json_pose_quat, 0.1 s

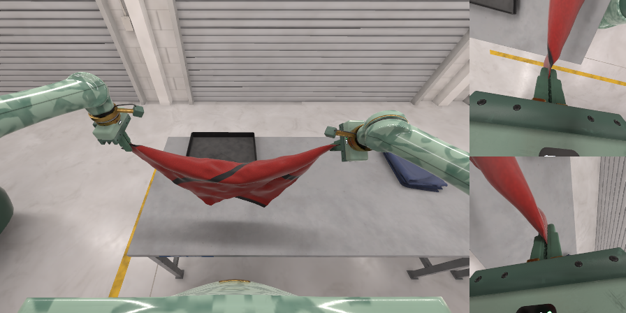R 519 -334 1241, 57 1 -82, 82 1 57, 2. L 517 352 1245, 6 0 -100, -100 1 -6, 2. Base. Head 0 49. Camera 91 0 1682, 66 0 -75, 0 -100 0
{"right": {"position": [0.519, -0.334, 1.241], "rotation": [0.208, 0.670, 0.680, 0.213], "gripper": 0.002}, "left": {"position": [0.517, 0.352, 1.245], "rotation": [0.023, -0.705, 0.709, -0.020], "gripper": 0.002}, "base": [0.000, 0.000, 0.000], "head": [-0.002, 0.850]}

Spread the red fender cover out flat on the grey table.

{"right": {"position": [0.546, -0.335, 1.227], "rotation": [0.211, 0.671, 0.678, 0.214], "gripper": 0.000}, "left": {"position": [0.538, 0.352, 1.231], "rotation": [0.041, -0.704, 0.708, -0.042], "gripper": 0.000}, "head": [-0.005, 0.850]}
